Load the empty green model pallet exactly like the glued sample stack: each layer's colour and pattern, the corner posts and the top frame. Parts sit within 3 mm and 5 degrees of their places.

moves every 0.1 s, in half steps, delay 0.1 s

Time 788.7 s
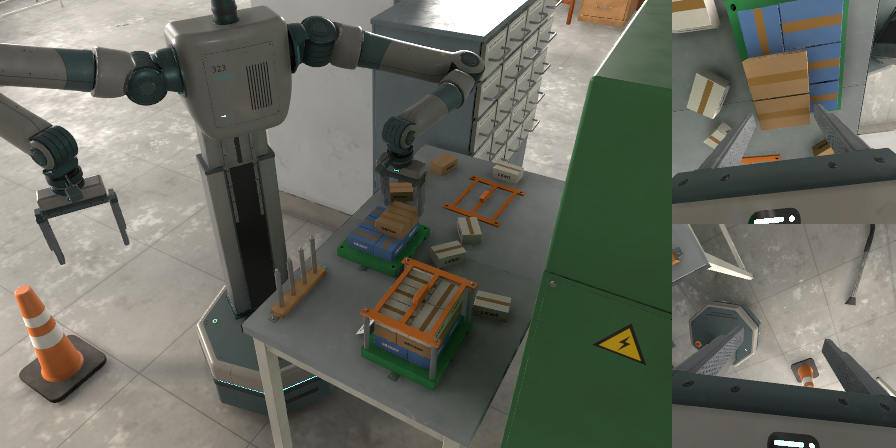C538 R352699488500600500411500455128e283599527 L533738581509599514414500552095e578661640

L505476596512472494500
L507504622516464492500e501476568
L506526636520460492500
L504540642520458494504
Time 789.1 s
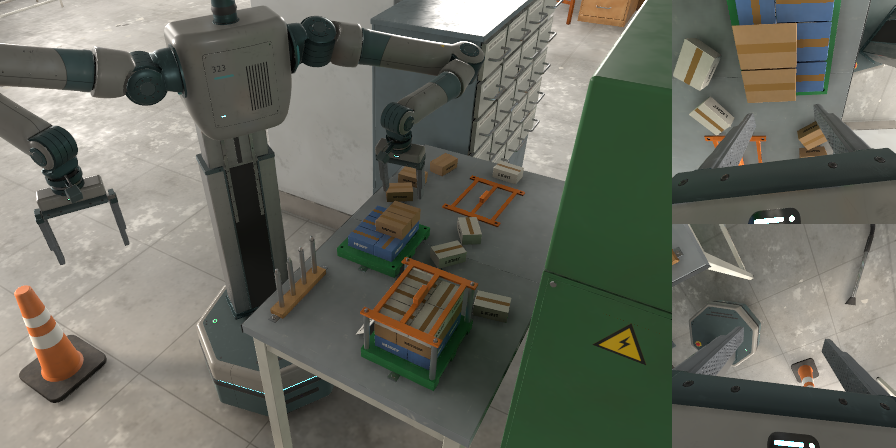C538 R352699488500600500411500455128e283599527 L534734592510598520409501541095e578658647

L504548642520456494500
L504550638520458496500
L502550632520460496500
L503548618518466498500
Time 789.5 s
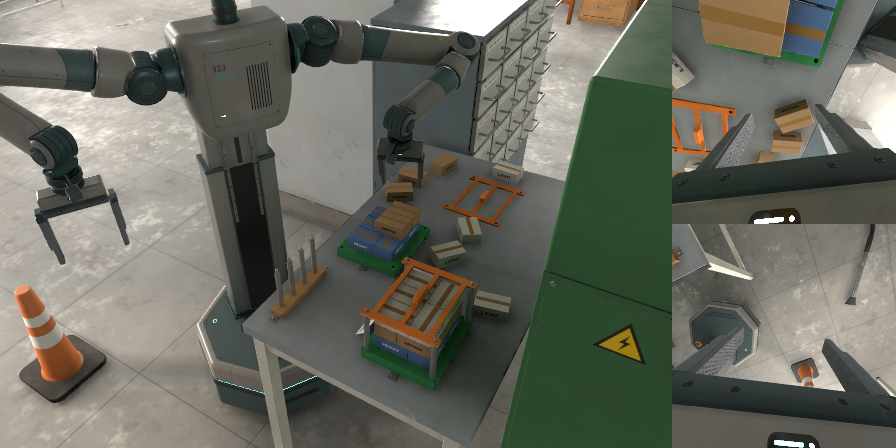C538 R352699488500600500411500455128e283599527 L534741614506595532402500519099e577655660

L501546598514472498500
L501540572510478500500
L501532546506486500500
L500522526504492500500
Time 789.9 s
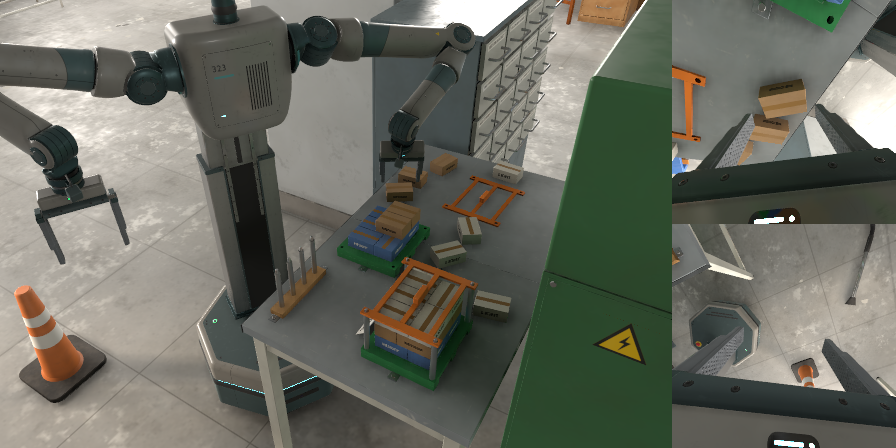C538 R352699488500600500411500455128e283599527 L534748631501591541400500502099e575653669

hold
hold
hold
hold
